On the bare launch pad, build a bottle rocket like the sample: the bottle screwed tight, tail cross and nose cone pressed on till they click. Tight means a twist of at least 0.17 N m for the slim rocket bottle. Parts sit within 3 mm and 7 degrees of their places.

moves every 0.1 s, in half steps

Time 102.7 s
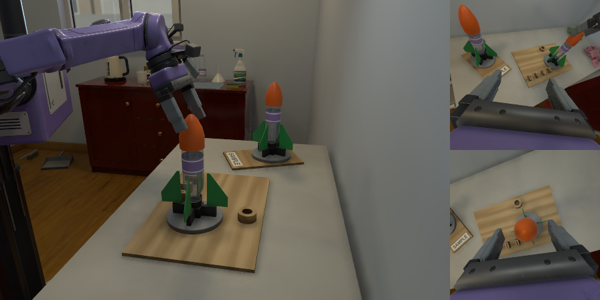C521 R481556438541590486468500405091e406518381 L467546541553561441431490428094e373515627

R460412515
R443416520
R424430526
R410450529
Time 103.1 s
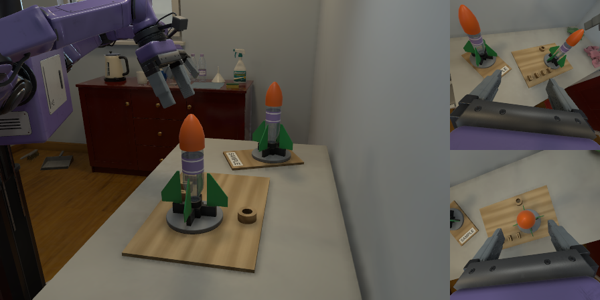C521 R474543441541590487468500405091e404513381 L467546541553561441431490428094e373515627

R408468530
R416482528
R433490522
R452496516
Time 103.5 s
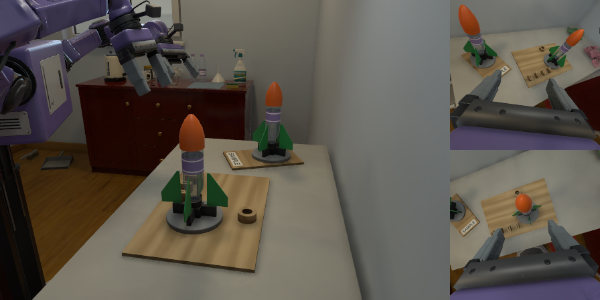C521 R460539445541590486468500405091e401511381 L467546541553561441431490428094e373515627

R470498511
hold
hold
hold
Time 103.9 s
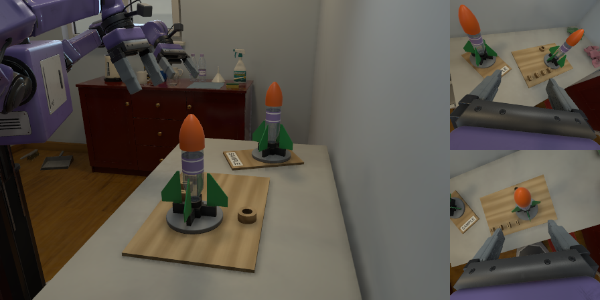C521 R457538447541590486467500405091e400510381 L467546541553561441431490428094e373515627

hold
hold
hold
hold
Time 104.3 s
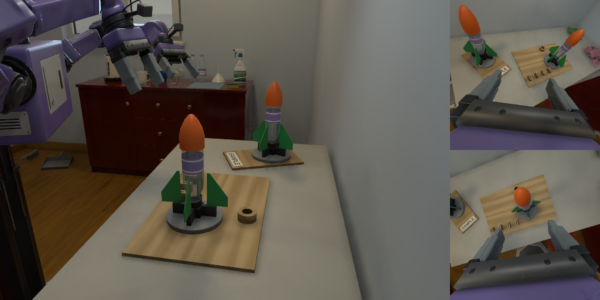C521 R457538447541590486468500405091e400510381 L467546541553561441431490428094e373515627

hold
hold
hold
hold
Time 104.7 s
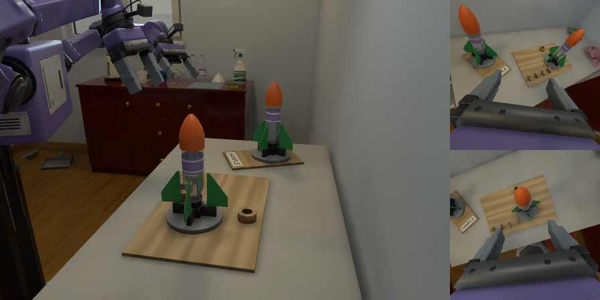C521 R457538447540590486468500405091e400510381 L467546541553561441431490428094e373515627

done
